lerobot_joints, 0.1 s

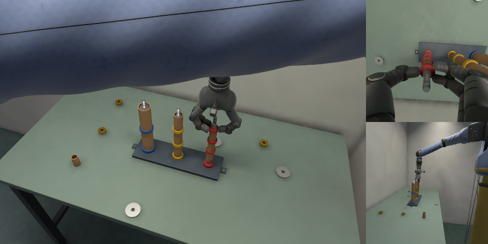R joints 78 133 -108 111 -62 -3 37, 43 -858 211, -2 -1 -100, 87 49 -2, 25, tips 0 -25 158, 15 22 160, -15 22 160. Torso joints 848. Base. Camera -330 -358 859, 51 -49 -71, -68 -74 2
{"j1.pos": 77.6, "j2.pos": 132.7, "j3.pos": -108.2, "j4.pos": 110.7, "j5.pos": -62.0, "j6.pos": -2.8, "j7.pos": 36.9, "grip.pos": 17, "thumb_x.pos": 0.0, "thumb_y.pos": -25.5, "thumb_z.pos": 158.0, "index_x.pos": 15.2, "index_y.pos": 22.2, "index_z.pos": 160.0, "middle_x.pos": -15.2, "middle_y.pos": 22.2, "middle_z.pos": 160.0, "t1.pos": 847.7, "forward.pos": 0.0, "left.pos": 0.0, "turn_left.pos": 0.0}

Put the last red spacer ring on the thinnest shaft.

{"j1.pos": 77.6, "j2.pos": 132.7, "j3.pos": -108.3, "j4.pos": 110.6, "j5.pos": -62.0, "j6.pos": -2.8, "j7.pos": 36.9, "grip.pos": 7, "thumb_x.pos": 0.0, "thumb_y.pos": -22.6, "thumb_z.pos": 156.7, "index_x.pos": 15.2, "index_y.pos": 18.9, "index_z.pos": 158.4, "middle_x.pos": -15.2, "middle_y.pos": 18.4, "middle_z.pos": 158.5, "t1.pos": 847.7, "forward.pos": 0.0, "left.pos": 0.0, "turn_left.pos": 0.0}
